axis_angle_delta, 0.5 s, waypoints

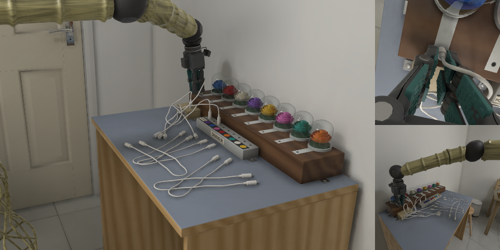R 888 241 103, 13 3 -99, 21 -98 0, 11. Base. Camera 460 -1413 591, 22 91 -35, 97 -23 1

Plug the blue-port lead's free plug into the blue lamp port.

position: -0.2 0.0 -1.4; rotation: 0.18 -0.98 0.10 3.4; gripper: 0.0
base: 0.0 0.0 0.0
